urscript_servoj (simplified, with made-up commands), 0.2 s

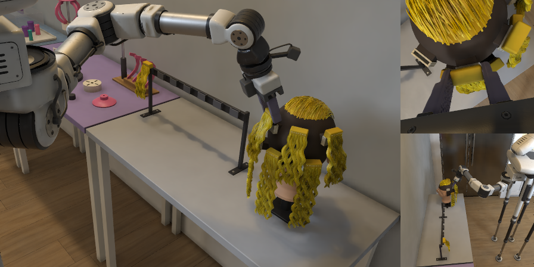R joints -47 101 79 112 94 78 -47, 765 -113 322, 39 -15 -91, -36 -93 0, 39. Torso joints 688. Base. Camera 92 -644 739, 56 66 -50, 78 -62 6
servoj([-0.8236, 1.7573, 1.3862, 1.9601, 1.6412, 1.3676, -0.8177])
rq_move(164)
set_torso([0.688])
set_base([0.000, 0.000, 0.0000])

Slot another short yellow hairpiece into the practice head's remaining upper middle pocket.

servoj([-0.8252, 1.7445, 1.4060, 1.9701, 1.6624, 1.3537, -0.8258])
rq_move(186)
